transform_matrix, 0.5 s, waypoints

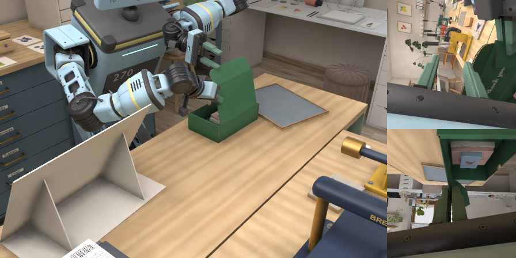R 588 -13 152, 3 79 -61, -96 -14 -23, 5. L 546 23 271, 99 4 -16, -16 -1 -99, 41. Base. Camera 1446 -962 808, -61 60 -52, 70 72 0
right matrix: 0.265 -0.964 0.032 0.588 -0.593 -0.137 0.793 -0.013 -0.760 -0.229 -0.608 0.152; gripper: 0.005
left matrix: 0.040 -0.164 0.986 0.546 -0.999 -0.007 0.039 0.023 0.000 -0.986 -0.164 0.271; gripper: 0.041
base: 0.000 0.000 0.000

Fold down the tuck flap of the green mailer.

right matrix: 0.261 -0.965 0.036 0.591 -0.594 -0.131 0.794 -0.013 -0.761 -0.228 -0.607 0.152; gripper: 0.001
left matrix: 0.030 -0.380 0.924 0.539 -1.000 -0.004 0.031 0.022 -0.008 -0.925 -0.380 0.228; gripper: 0.043
